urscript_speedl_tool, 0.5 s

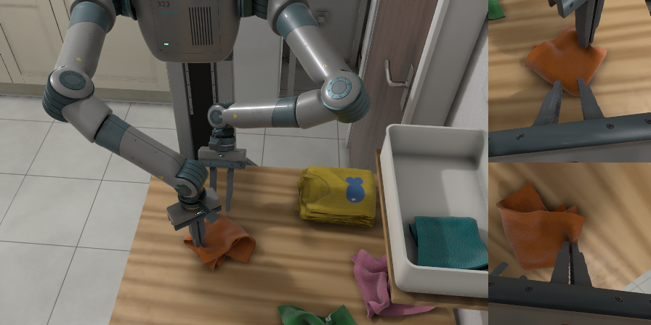R -134 1137 760, 0 100 0, -87 1 -50, 4. L -76 1120 862, -5 83 -56, -100 0 9, 30. Base. Camera 1184, -1 74 68, 100 1 0

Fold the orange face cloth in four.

speedl(in_tool([-0.030, 0.088, 0.020, 0.23, 0.03, 0.37]), a=5) # right
rq_move(253) # right
speedl(in_tool([0.053, -0.070, -0.048, 0.00, -0.27, 0.00]), a=5) # left
rq_move(191) # left
set_base([0.000, 0.000, 0.000])
